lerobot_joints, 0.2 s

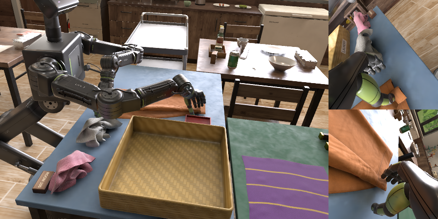R joints 84 29 -79 63 98 -51 -51, 670 -115 32, 35 -2 -94, 30 95 9, 62, tips 15 8 124, 21 86 125, 4 86 125, -12 86 122, -28 88 109. L joints 81 3 -82 116 76 -65 15, 243 -160 29, 0 0 -100, 13 99 0, 62, tips 15 -9 125, 21 -85 125, 4 -85 125, -13 -86 122, -28 -88 109. Torso joints 241. Base. Camera 494 -1165 667, 3 85 -52, 100 0 5
{"right_j1.pos": 83.7, "right_j2.pos": 29.0, "right_j3.pos": -79.1, "right_j4.pos": 62.8, "right_j5.pos": 97.5, "right_j6.pos": -50.6, "right_j7.pos": -50.9, "right_grip.pos": 65, "right_thumb_x.pos": 15.2, "right_thumb_y.pos": 8.2, "right_thumb_z.pos": 124.3, "right_index_x.pos": 21.2, "right_index_y.pos": 85.6, "right_index_z.pos": 125.2, "right_middle_x.pos": 4.0, "right_middle_y.pos": 85.6, "right_middle_z.pos": 124.9, "right_ring_x.pos": -12.3, "right_ring_y.pos": 86.0, "right_ring_z.pos": 121.7, "right_little_x.pos": -27.6, "right_little_y.pos": 88.1, "right_little_z.pos": 109.2, "left_j1.pos": 80.7, "left_j2.pos": 3.4, "left_j3.pos": -81.5, "left_j4.pos": 115.6, "left_j5.pos": 75.9, "left_j6.pos": -65.3, "left_j7.pos": 14.8, "left_grip.pos": 64, "left_thumb_x.pos": 14.7, "left_thumb_y.pos": -8.7, "left_thumb_z.pos": 124.5, "left_index_x.pos": 21.4, "left_index_y.pos": -85.3, "left_index_z.pos": 125.4, "left_middle_x.pos": 4.1, "left_middle_y.pos": -85.4, "left_middle_z.pos": 125.4, "left_ring_x.pos": -12.6, "left_ring_y.pos": -85.7, "left_ring_z.pos": 121.6, "left_little_x.pos": -27.8, "left_little_y.pos": -87.6, "left_little_z.pos": 109.2, "t1.pos": 241.3, "forward.pos": 0.0, "left.pos": 0.0, "turn_left.pos": 0.0}

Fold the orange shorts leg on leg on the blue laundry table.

{"right_j1.pos": 84.2, "right_j2.pos": 28.5, "right_j3.pos": -79.5, "right_j4.pos": 62.2, "right_j5.pos": 97.1, "right_j6.pos": -51.5, "right_j7.pos": -50.7, "right_grip.pos": 64, "right_thumb_x.pos": 15.5, "right_thumb_y.pos": 8.5, "right_thumb_z.pos": 124.3, "right_index_x.pos": 21.1, "right_index_y.pos": 84.9, "right_index_z.pos": 125.2, "right_middle_x.pos": 4.1, "right_middle_y.pos": 85.0, "right_middle_z.pos": 125.0, "right_ring_x.pos": -12.3, "right_ring_y.pos": 85.4, "right_ring_z.pos": 121.7, "right_little_x.pos": -27.3, "right_little_y.pos": 87.3, "right_little_z.pos": 109.2, "left_j1.pos": 80.2, "left_j2.pos": 4.1, "left_j3.pos": -81.6, "left_j4.pos": 116.3, "left_j5.pos": 74.9, "left_j6.pos": -64.5, "left_j7.pos": 14.7, "left_grip.pos": 63, "left_thumb_x.pos": 14.7, "left_thumb_y.pos": -9.7, "left_thumb_z.pos": 124.5, "left_index_x.pos": 21.4, "left_index_y.pos": -84.3, "left_index_z.pos": 125.4, "left_middle_x.pos": 4.1, "left_middle_y.pos": -84.4, "left_middle_z.pos": 125.4, "left_ring_x.pos": -12.6, "left_ring_y.pos": -84.7, "left_ring_z.pos": 121.6, "left_little_x.pos": -27.8, "left_little_y.pos": -86.6, "left_little_z.pos": 109.2, "t1.pos": 241.3, "forward.pos": 0.1, "left.pos": 0.0, "turn_left.pos": 0.0}
